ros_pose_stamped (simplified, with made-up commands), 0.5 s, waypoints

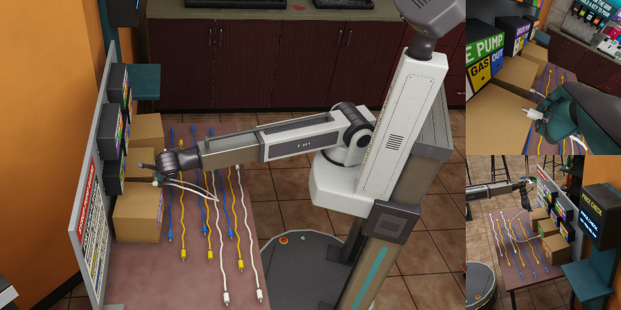R 668 280 964, 20 10 -97, 19 -98 -6, 11, tips 15 36 121, 24 63 123, 6 61 122, -8 28 65, -17 31 57. Base. Camera 164 1272 2095, 17 -73 -66, -96 -29 6
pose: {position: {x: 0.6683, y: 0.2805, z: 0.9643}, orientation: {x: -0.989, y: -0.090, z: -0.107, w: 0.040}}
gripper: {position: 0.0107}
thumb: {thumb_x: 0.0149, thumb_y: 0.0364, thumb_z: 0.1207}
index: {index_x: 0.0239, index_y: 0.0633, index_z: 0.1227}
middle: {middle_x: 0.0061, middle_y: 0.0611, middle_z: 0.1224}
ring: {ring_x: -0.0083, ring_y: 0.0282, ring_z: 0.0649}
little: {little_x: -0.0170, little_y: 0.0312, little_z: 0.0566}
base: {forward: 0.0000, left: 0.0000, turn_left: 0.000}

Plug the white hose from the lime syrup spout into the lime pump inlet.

pose: {position: {x: 0.7108, y: 0.3216, z: 0.9795}, orientation: {x: -0.984, y: -0.139, z: -0.101, w: 0.045}}
gripper: {position: 0.0000}
thumb: {thumb_x: 0.0169, thumb_y: 0.0513, thumb_z: 0.1146}
index: {index_x: 0.0226, index_y: 0.0553, index_z: 0.1207}
middle: {middle_x: 0.0056, middle_y: 0.0523, middle_z: 0.1186}
ring: {ring_x: -0.0084, ring_y: 0.0283, ring_z: 0.0634}
little: {little_x: -0.0166, little_y: 0.0313, little_z: 0.0574}
